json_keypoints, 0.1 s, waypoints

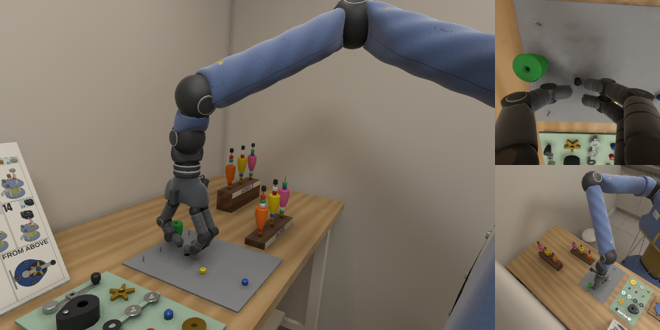R 693 176 24, -1 0 -100, -88 -47 1, 15, tips 0 -19 159, 15 18 160, -15 18 160. Base. Camera 44 453 393, 81 -55 -22, -54 -84 7
{"arm": {"points": [693.7, 176.0, 144.0, 708.3, 184.0, 23.8, 677.6, 167.4, 24.1], "thumb": [0.0, -19.5, 158.7], "index": [15.2, 17.8, 160.0], "middle": [-15.2, 18.2, 160.1]}, "base": [0.0, 0.0, 0.000]}

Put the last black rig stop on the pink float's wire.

{"arm": {"points": [694.7, 176.2, 124.0, 709.4, 184.1, 3.8, 678.4, 167.1, 4.1], "thumb": [0.0, -19.0, 158.7], "index": [15.2, 16.7, 159.1], "middle": [-15.2, 18.6, 160.9]}, "base": [0.0, 0.1, 0.000]}
